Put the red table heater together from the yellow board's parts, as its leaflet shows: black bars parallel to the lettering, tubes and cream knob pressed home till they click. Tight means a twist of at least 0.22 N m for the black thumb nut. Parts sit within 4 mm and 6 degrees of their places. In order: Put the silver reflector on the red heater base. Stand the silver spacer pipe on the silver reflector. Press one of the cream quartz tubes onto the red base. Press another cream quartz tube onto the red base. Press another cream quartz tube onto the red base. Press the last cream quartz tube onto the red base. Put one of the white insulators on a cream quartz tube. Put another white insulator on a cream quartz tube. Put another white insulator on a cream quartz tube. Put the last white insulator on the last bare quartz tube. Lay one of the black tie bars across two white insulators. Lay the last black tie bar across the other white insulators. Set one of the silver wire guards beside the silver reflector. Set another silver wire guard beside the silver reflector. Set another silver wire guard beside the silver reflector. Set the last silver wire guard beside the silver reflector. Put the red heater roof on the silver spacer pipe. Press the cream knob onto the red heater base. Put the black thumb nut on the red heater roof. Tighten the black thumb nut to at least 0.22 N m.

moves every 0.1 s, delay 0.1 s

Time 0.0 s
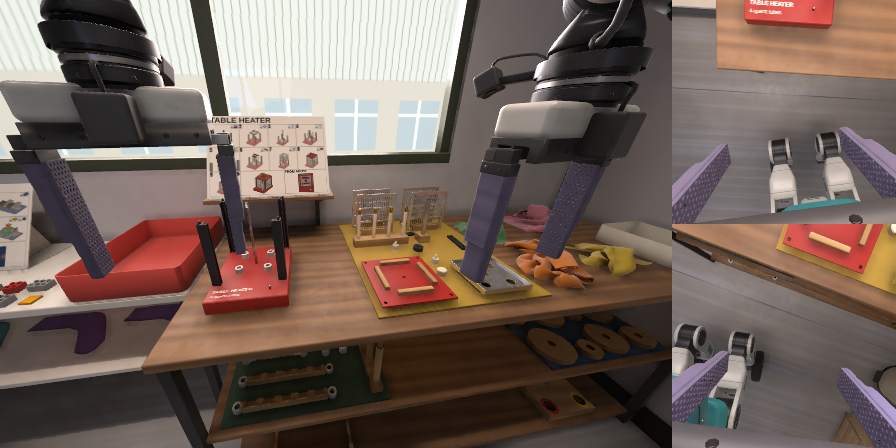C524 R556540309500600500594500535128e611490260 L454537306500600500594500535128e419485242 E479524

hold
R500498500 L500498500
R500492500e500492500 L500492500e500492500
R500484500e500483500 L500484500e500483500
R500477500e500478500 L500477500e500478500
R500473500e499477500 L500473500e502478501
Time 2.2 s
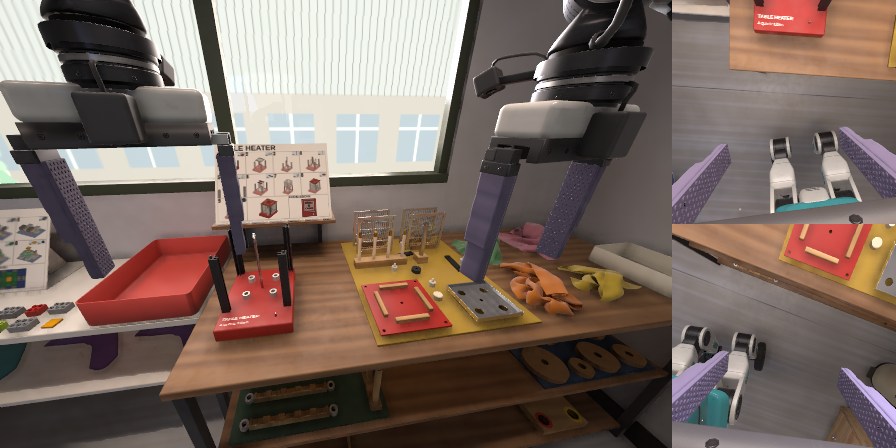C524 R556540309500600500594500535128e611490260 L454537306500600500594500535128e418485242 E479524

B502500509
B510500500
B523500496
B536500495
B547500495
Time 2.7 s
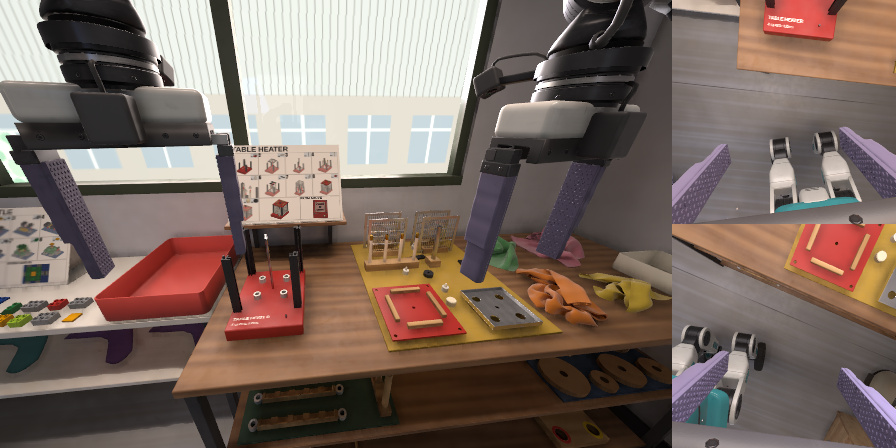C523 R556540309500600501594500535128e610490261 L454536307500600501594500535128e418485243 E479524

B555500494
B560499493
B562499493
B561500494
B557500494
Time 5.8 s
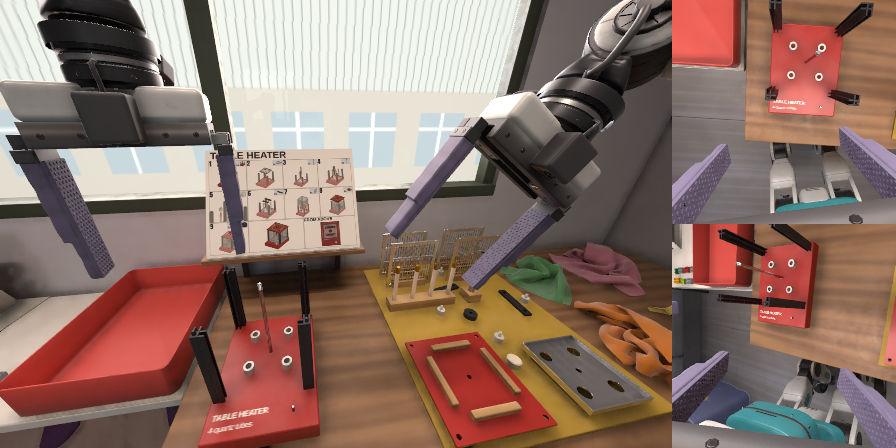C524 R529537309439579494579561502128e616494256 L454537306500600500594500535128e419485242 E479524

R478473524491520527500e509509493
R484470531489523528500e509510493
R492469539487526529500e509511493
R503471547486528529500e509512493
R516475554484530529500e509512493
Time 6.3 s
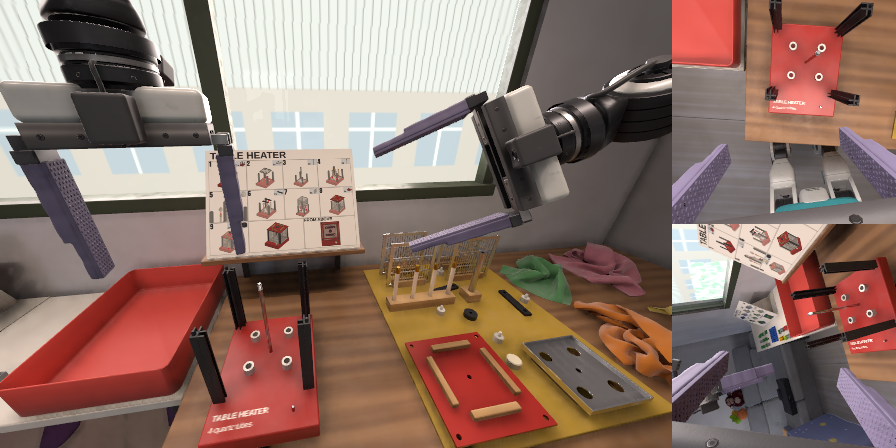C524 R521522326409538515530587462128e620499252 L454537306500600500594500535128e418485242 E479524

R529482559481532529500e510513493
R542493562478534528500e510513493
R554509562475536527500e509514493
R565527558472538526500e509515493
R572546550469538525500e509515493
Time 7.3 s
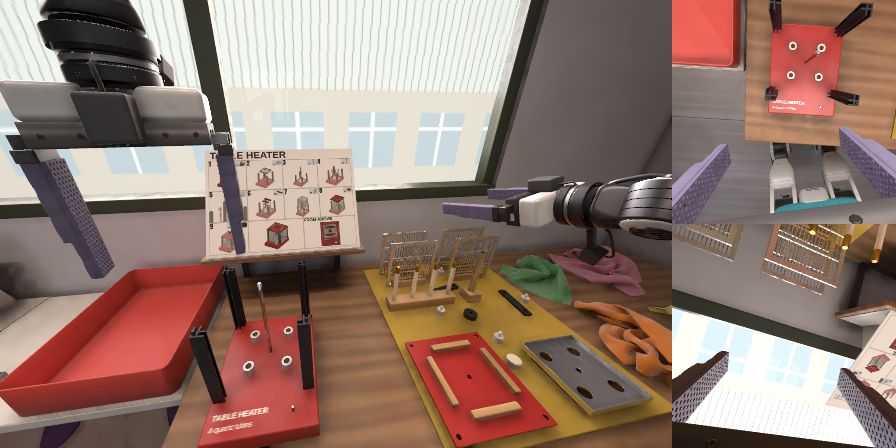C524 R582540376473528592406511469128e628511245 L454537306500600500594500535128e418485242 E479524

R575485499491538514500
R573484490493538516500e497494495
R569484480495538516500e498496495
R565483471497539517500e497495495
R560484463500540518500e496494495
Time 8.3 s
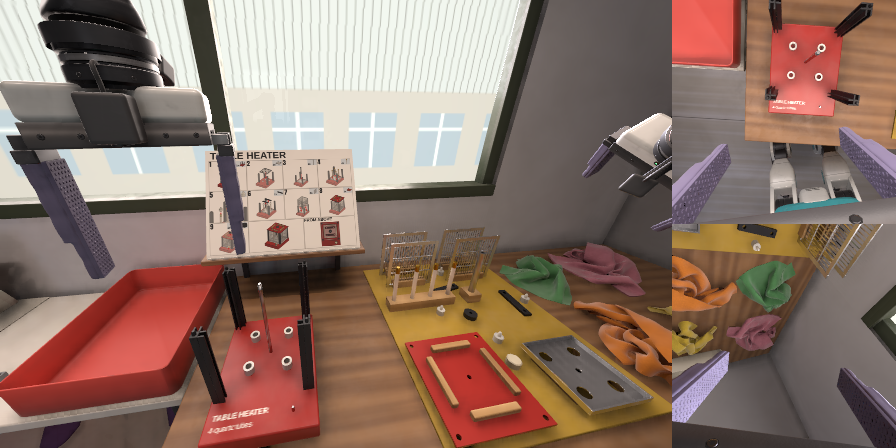C524 R642532354553558562472443577128e627507241 L454537306500600500594500535128e419485242 E479524

R507510490513529529500
R506511490512529528500
R504511490512529526500
R502511490511529525500
R501511489509529524500
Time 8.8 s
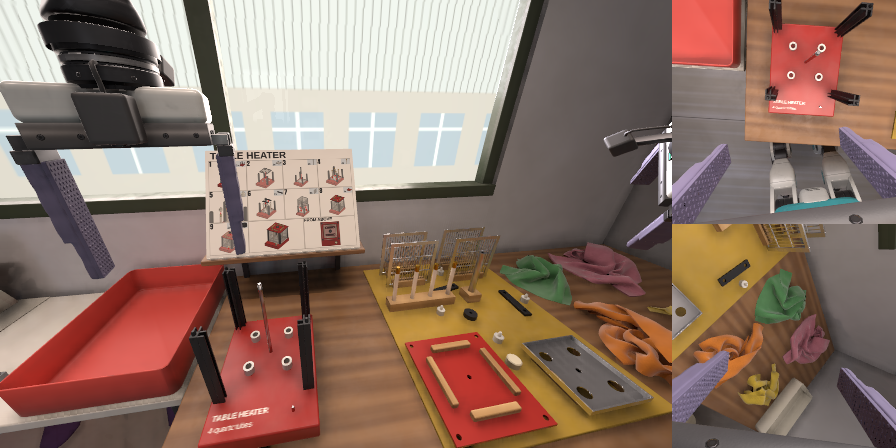C524 R645538348549572549546431556128e628511244 L454537306500600500594500535128e418485242 E479524

R500511489508528522500
R499510490507527521500
R498509490507526520500e503508506
R497509491506526518500
R497509491504525516500
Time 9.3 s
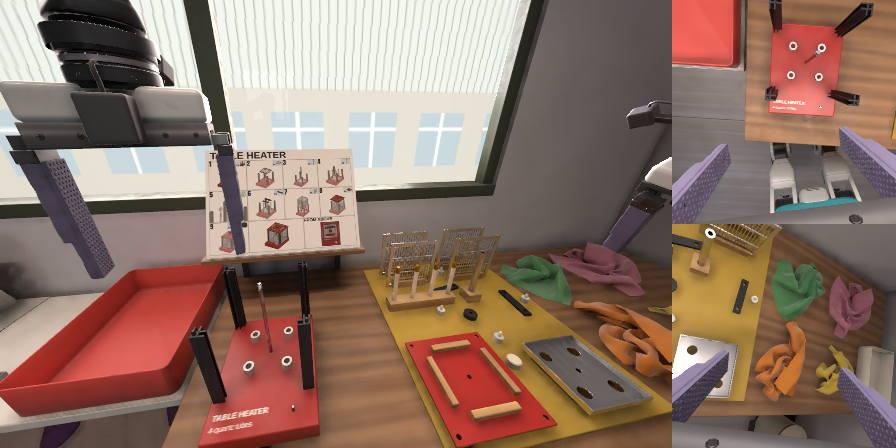C524 R644544342539584538588454510128e630513247 L454537307500600500594500535128e419485242 E479524

R497507491503523515500
R496507492503522514500
R495507492502521513500e502506505
R496506493502519512500e502506505
R496504493501517511500e502506504
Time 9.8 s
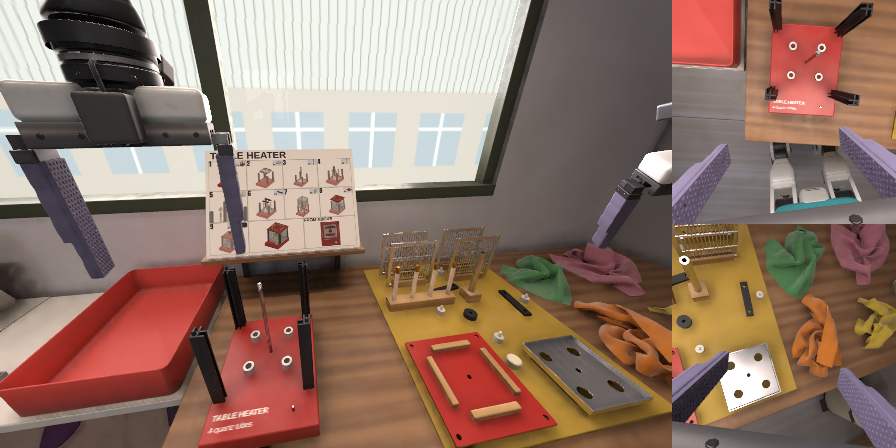C524 R642548338529592528593480468128e630515250 L454537306500600500594500535128e419485242 E479524

R496504493501516509500
R496504495500515508500
R496503495500513507500
R497503496500511506500
R497502496500509505500
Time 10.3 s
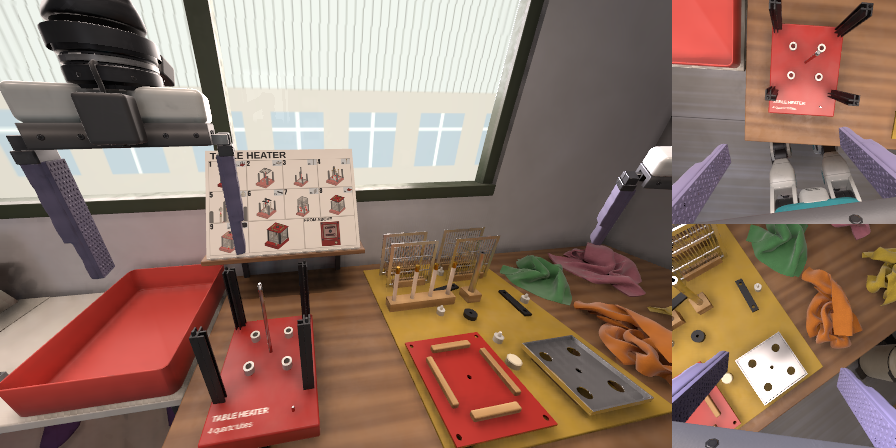C524 R640550335521595522582495443128e631517252 L454537306500600500594500535128e419485242 E479524

R498502497500507505500
R498501498500506504500e501504503
R499501498499504502500
R499501499499502501500
R500500500500501500500
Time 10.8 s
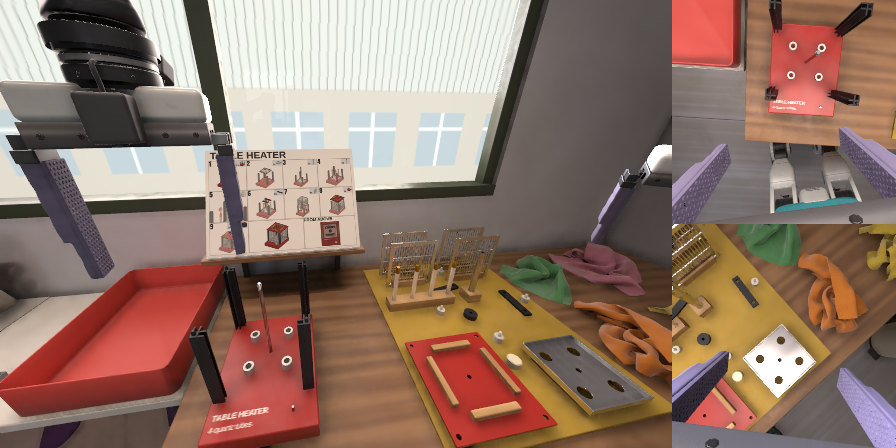C524 R639551333517597519575500434128e631518253 L454537306500600500594500535128e418485242 E479524

hold
hold
R500509497500502501493e500498494 L492500495
R500519494499506502474e500496489 L482500488
R501532489498511504500e502501486 L469500480
R501544485497514505460e503505485 L459500474
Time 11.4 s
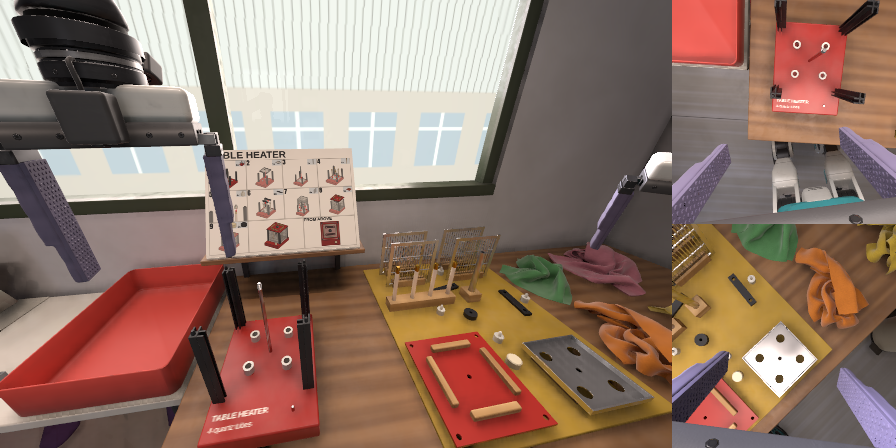C524 R639555332517597518572501431128e631517250 L450537304500600500594500535128e415485239 E479524

R501550484497515505460 L454500471
R501550484497516505460 L454499471
R501550484497516506477 L454500470e471509467
R501551484497516506479 L454500470e474510467
R502551483497516506500 L453500470e475513468
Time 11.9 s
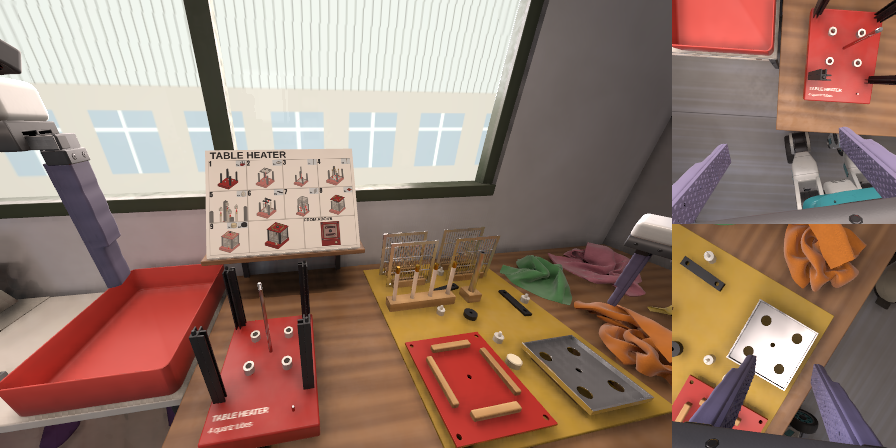C524 R640581324511599509549502413065e632520243 L426537289501600501594499535128e397488222 E479524

R501550484497516505483 L453500471e477515470
R501548485497515505500 L455499472e480517472
R501544486497514505494 L459500474e484517476
R501532490498510504500 L469500480e489512483
R500520494499506502500 L480499488
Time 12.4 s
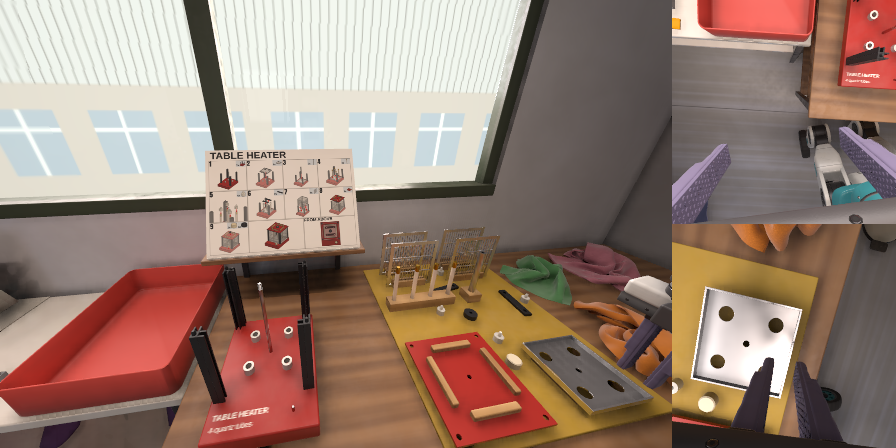C524 R640608315502600501521501402024e633523242 L401537274501600501594499535128e385497205 E479524

R500509497 L491500495
R500503499500501500500 L498500498
hold
hold
R500507500500500500495
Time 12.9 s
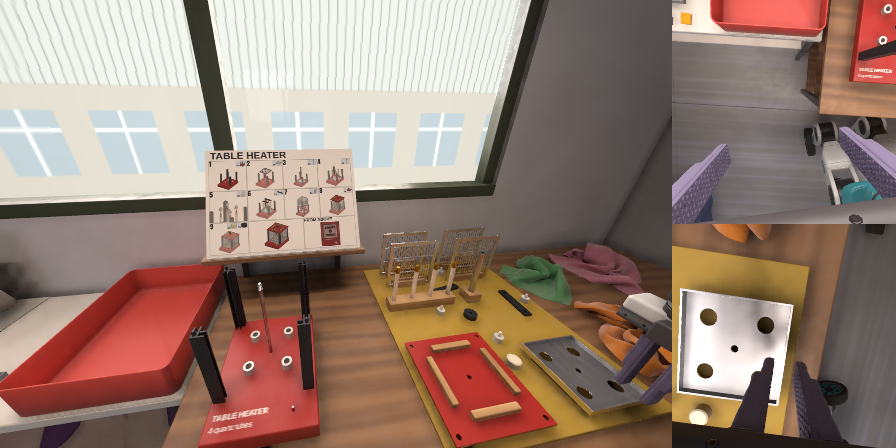C524 R640613314500600500516500401024e633523242 L396537270500600500594500535128e383500202 E479524

R500516500500500500492
R500522500
R500523499
R500519499
R500514500
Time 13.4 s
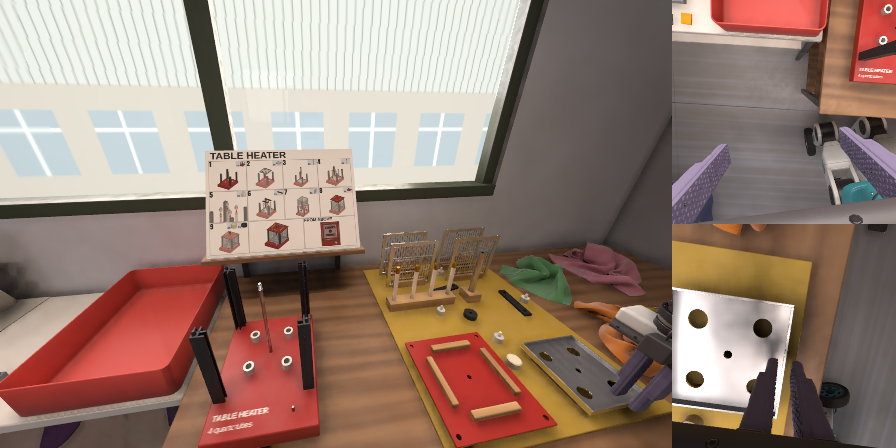C524 R640622313500600500515500401016e634525244 L396537270500600500594500535128e383499203 E479524

R500508500
hold
hold
R500499500500500500484
hold
hold
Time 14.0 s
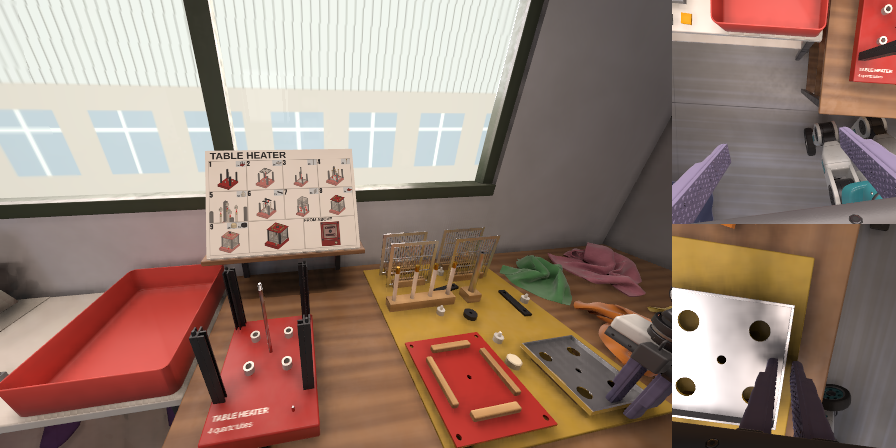C524 R640626313500600500516500401016e634526246 L396537270500600500594500535128e383499203 E479524

hold
hold
hold
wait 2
R493487502500498500500
R484475505500495500500
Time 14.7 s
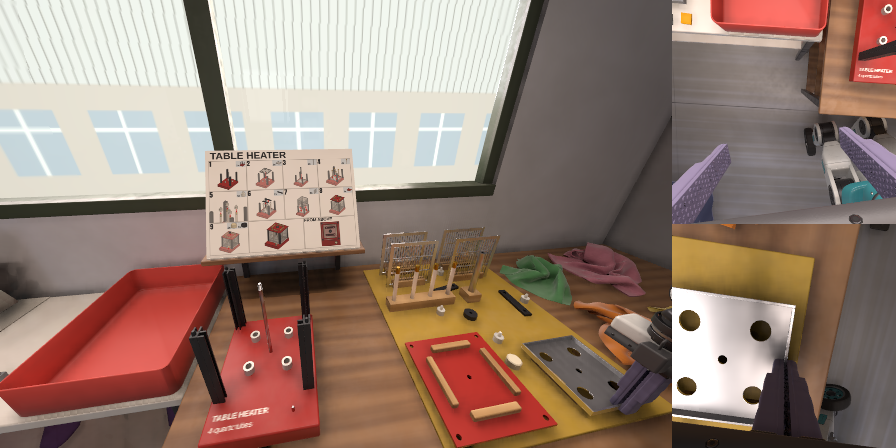C524 R640625313500600500516500401002e634526246 L396537270500600500594500535128e383499203 E479524

R469477510500491500500
R456487514500488500500
R449494516500486500500
R448496515500485501500
R447497514500485501500
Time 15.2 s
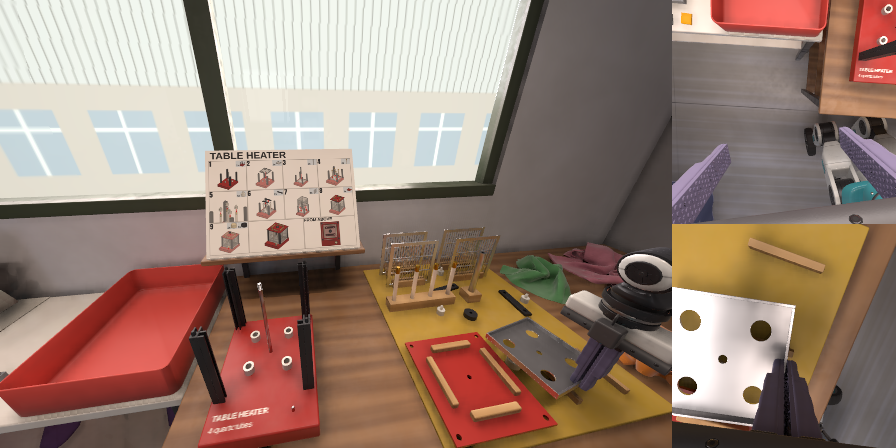C524 R619617320501600499536499407002e634526249 L396537270500600500594500535128e383499203 E479524

R447498513501485501500
R447499513501485501500
R447499513501485501500
R447499512500485500500
R447499512500485500500
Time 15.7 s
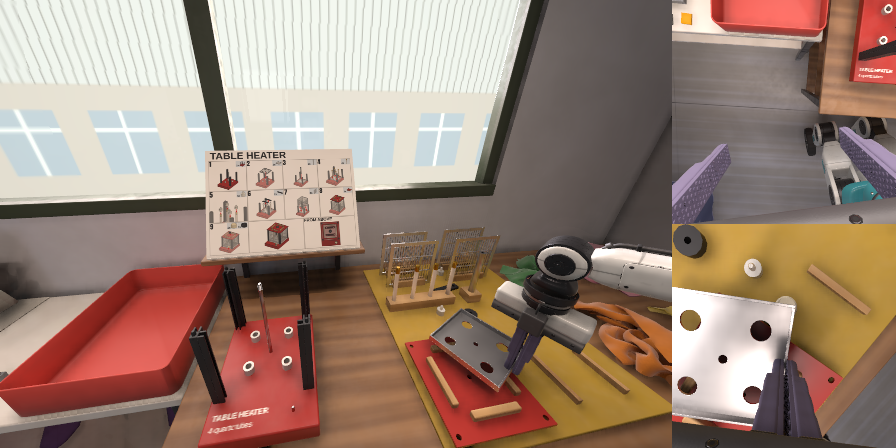C524 R590616327501600500561499421002e633536264 L396537270500600500594500535128e383499203 E479524

R446499512501485501500
R447499512501485501500
R447499512500485501500e474528540
R447498512500485501500e468525540
R451491511501486501500e468519535
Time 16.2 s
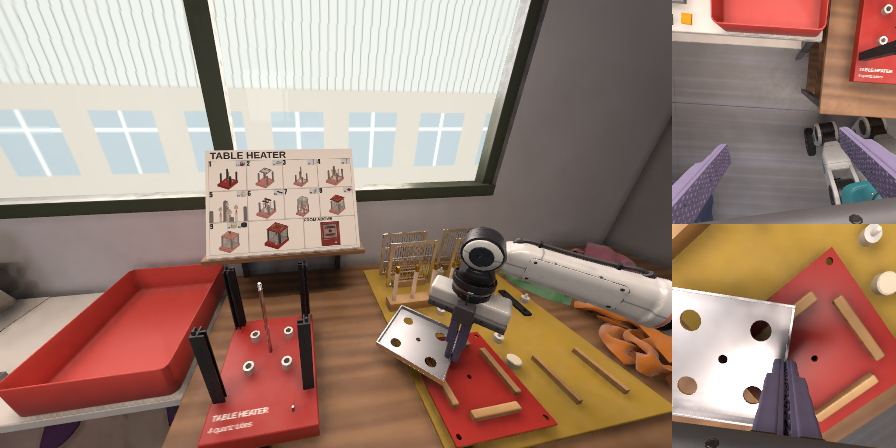C524 R561615333501600499581499441002e622554286 L396536270500600500594500535128e383499203 E479524

R455482509501488501500e467512532
R462469507501490501500e468502529
R467460505500491501500e472486526
R470455504500492501500e476473523
R471454503500492501500e477466520
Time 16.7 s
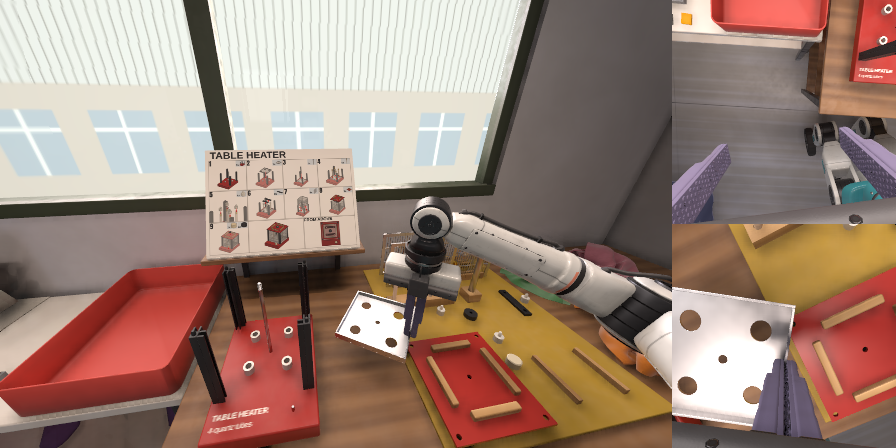C524 R540601338500600500591499459002e605557304 L396536270500600500594500535128e383499203 E479524

R471454503501492501500e476463518
R471454504501492500500e474459514 L500500500
R470456504500492501500e473458511
R467459504500491501500e472458507
R461467504501489501500e467459505
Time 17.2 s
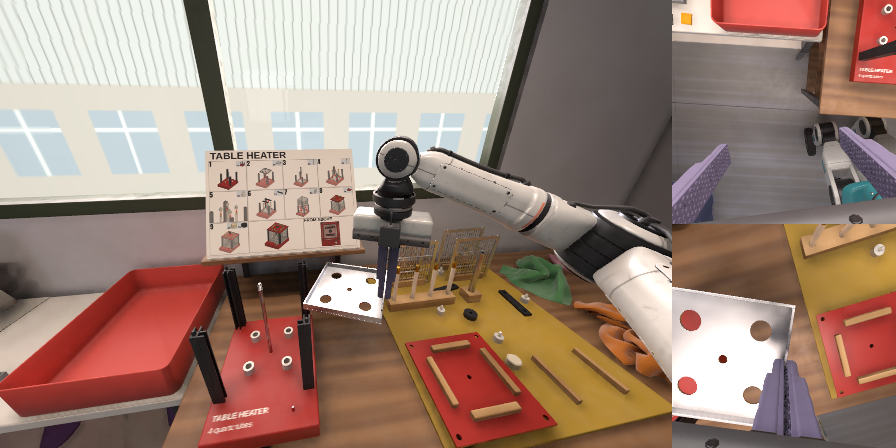C524 R524577340500600499596499474002e590537313 L396537270500600500594500535128e383499203 E479524

R455476504501488501500e461464504
R450484504501487501500e457468502
R448490504501486501500e454477501
R447494504501485501500e450489502
R448496503501486501500e450495500
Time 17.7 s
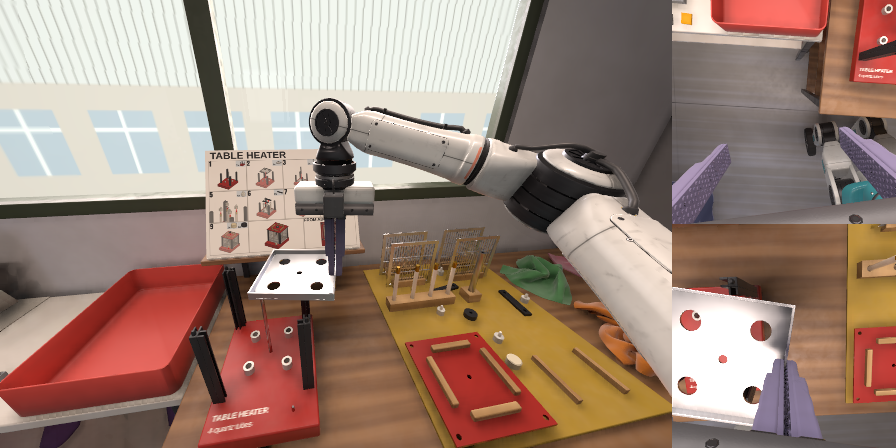C524 R498566342501600500600499498002e568518315 L396537270500600500594500535128e383499203 E479524

R457494502501489501500
R469494502501491501500
R483503501500495501500
R494512500
R500510500
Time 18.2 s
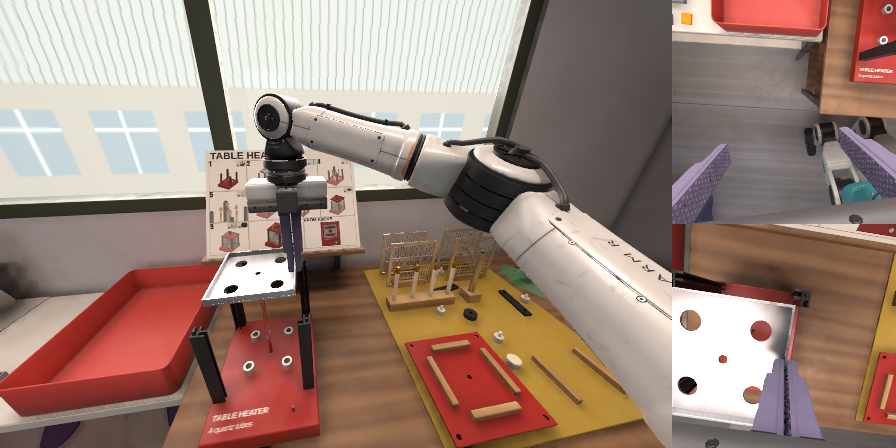C524 R480566343501600500599499515002e547517314 L396537270500600500594500535128e383499203 E479524

R501503500
R500500500
hold
R500500500
R500503499500500501500
R500506498500500502500
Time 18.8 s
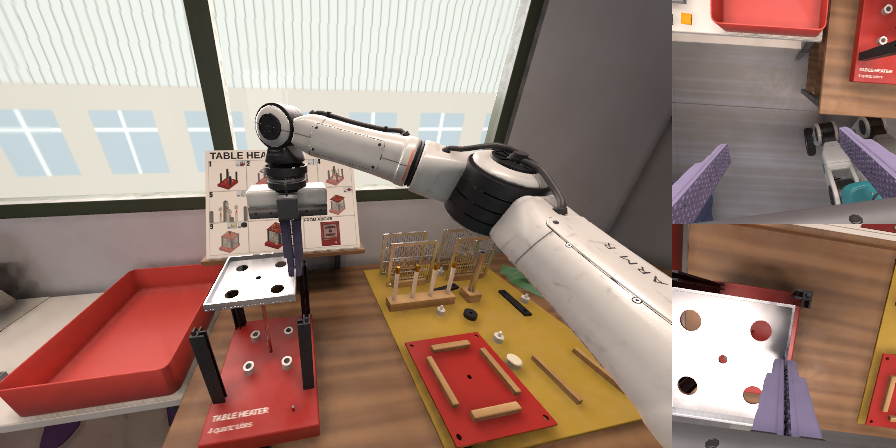C524 R480568343500600500599500514002e548518315 L396537270500600500594500535128e383499203 E479524

R500507499
R501508500
R500513500
R500520499
R500528499
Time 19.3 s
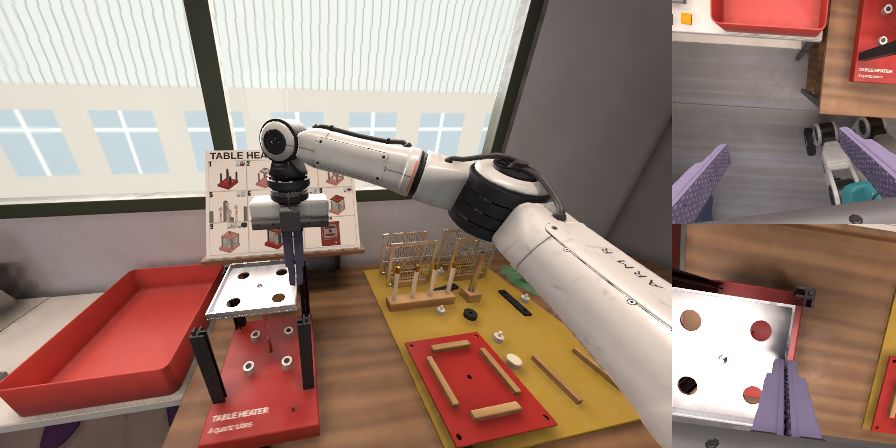C524 R480574342499600500599501514002e550521316 L396537270500600500594500535128e383499203 E479524

R500534500e505515505
R500537500499500501500e507514504
R500538500
R500539500
R500540500
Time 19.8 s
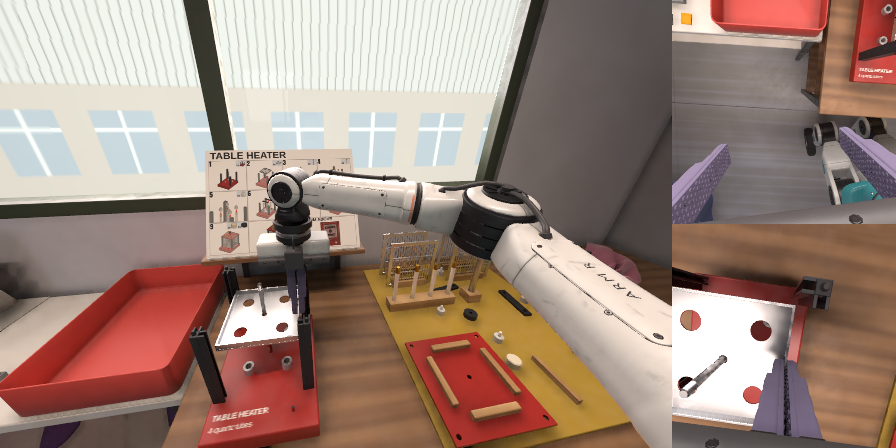C524 R481594342499600499599501514002e553529319 L396537270500600500594500535128e383499203 E479524

R500539500
R500537500
R499529500
R499519500
R500508500
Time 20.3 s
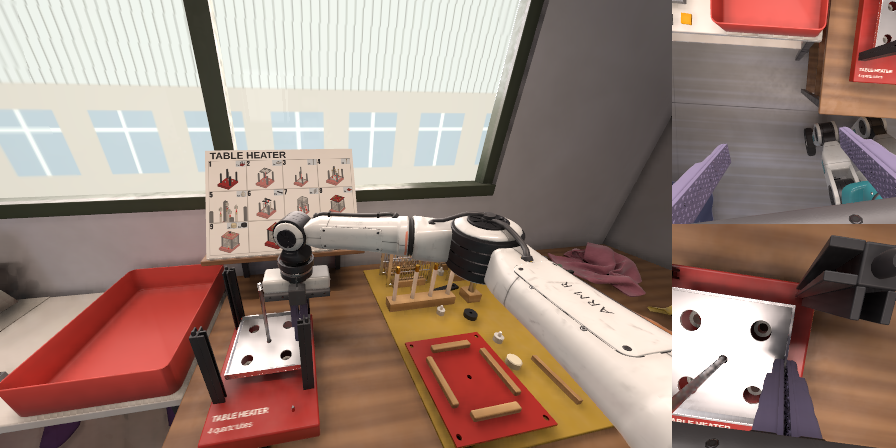C524 R481613342499600499599501514002e553540320 L396537270500600500594500535128e383499202 E479524

R500502499500500501500
hold
hold
R500500501
R500502501
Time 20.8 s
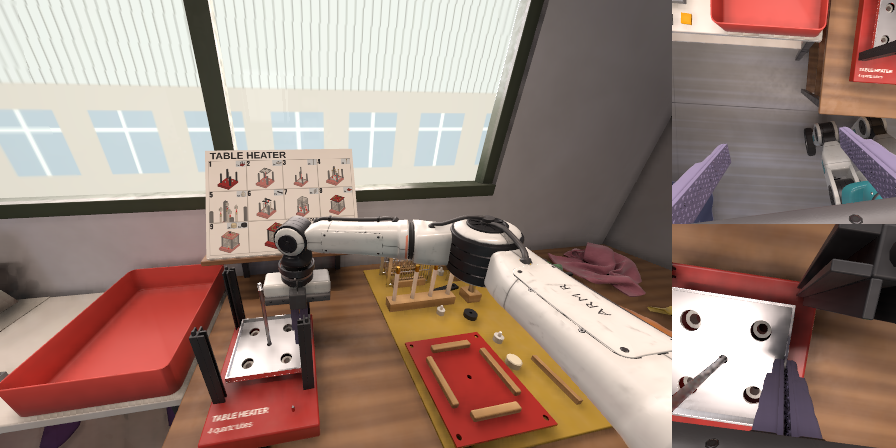C524 R481614342498600499599502514002e553541320 L396537270500600500594500535128e383499203 E479524

R499504500
R499505500e499500500
R500507500
R500507500
R500508499501500501500
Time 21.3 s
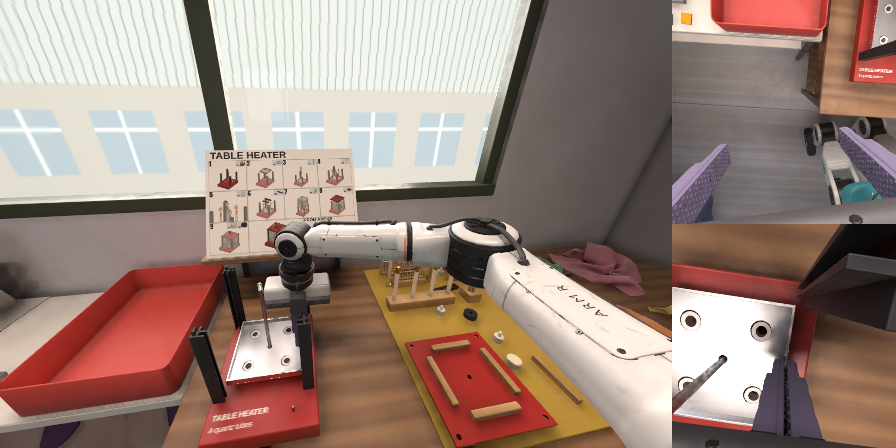C524 R480617342498600499599502514002e553542320 L396537270500600500594500535128e383499203 E479524

R500507500
R501504500
R500501500
hold
hold
hold
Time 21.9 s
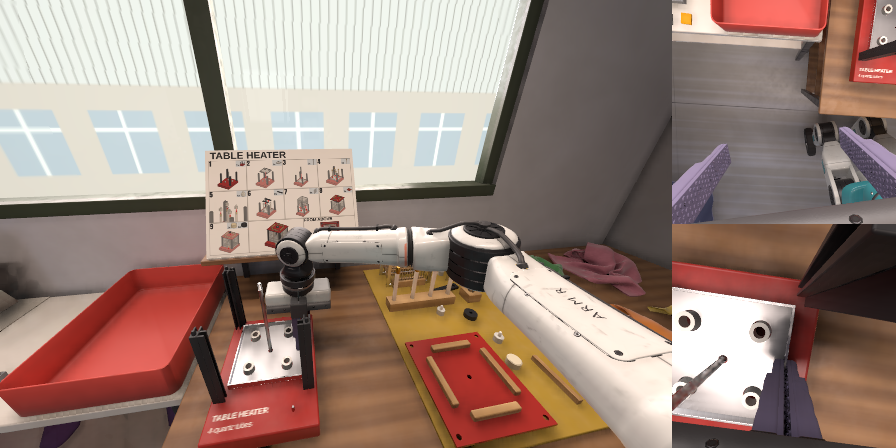C524 R481620342498600500599502514002e553543320 L396537270500600500594500535128e383499203 E479524

R500500500500500500511
hold
R500499500
hold
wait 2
R500499500
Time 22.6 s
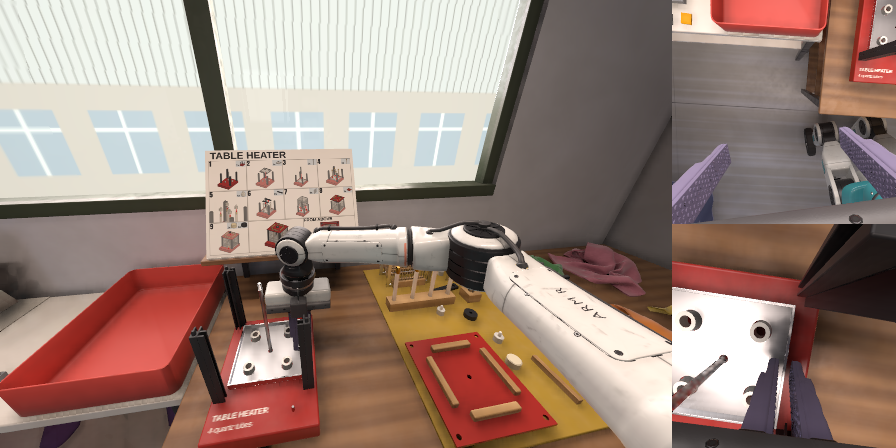C524 R480619342498600500599502514013e553543320 L396537270500600500594500535128e383499203 E479524

R500493500
R500475500
R502459501e502479499
R509456504501501500500e510475498
R519463507501502500503
